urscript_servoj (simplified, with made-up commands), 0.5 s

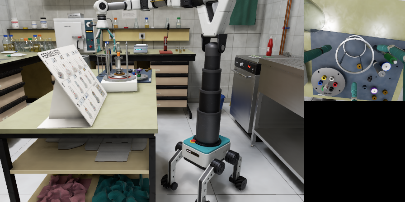R joints 86 87 -92 75 -89 84 -39, 430 -631 1013, 0 0 -100, -89 -46 0, 127, tips 0 -70 200, 61 35 200, -61 35 200. Torso joints 457. Base. Camera 1223 870 1157, -61 -74 -30, -77 64 0
servoj([1.5085, 1.5169, -1.6013, 1.3094, -1.5516, 1.4724, -0.6841])
rq_move(70)
set_thumb([0.000, -0.070, 0.200])
set_index([0.061, 0.035, 0.200])
set_middle([-0.061, 0.035, 0.200])
set_torso([0.457])
set_base([0.000, 0.000, 0.0000])

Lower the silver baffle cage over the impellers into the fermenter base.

servoj([1.4509, 1.5077, -1.6287, 1.2971, -1.5307, 1.3908, -0.6720])
rq_move(69)
set_base([0.000, 0.000, 0.0001])
